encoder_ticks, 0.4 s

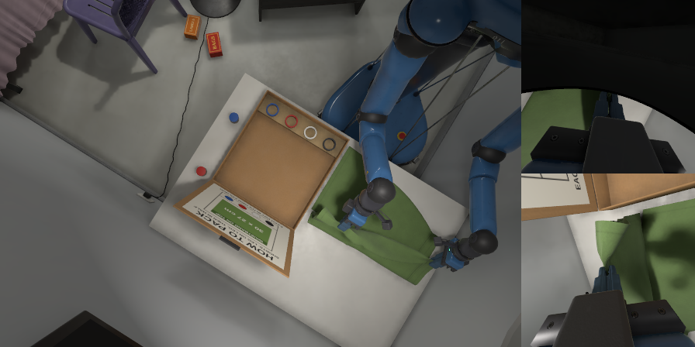R joints -8 16 117 -14 -99 107, 598 -198 200, 57 -16 -80, -77 22 -59, 5. L joints -2 18 98 7 -86 77, 641 167 110, 50 -14 -86, 82 -24 52, 7. Torso joints 642. Base. Camera 566 -492 1445, -5 -1 -100, -27 96 0
1958,2234,3381,1888,920,3266,5,2024,2257,3165,2129,1068,2928,7,642,0,0,2048

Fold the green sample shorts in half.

1944,2212,3422,1875,906,3270,0,2028,2242,3181,2137,1079,2925,8,642,0,0,2048
